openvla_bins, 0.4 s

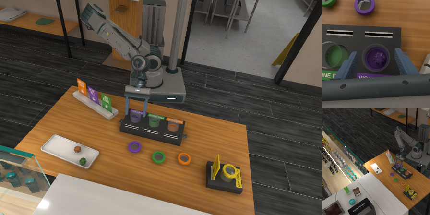R -117 26 960, -13 98 12, -99 -13 -1, 68. Camera 748, 10 -73 -68

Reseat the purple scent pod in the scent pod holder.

127 134 133 128 128 128 158
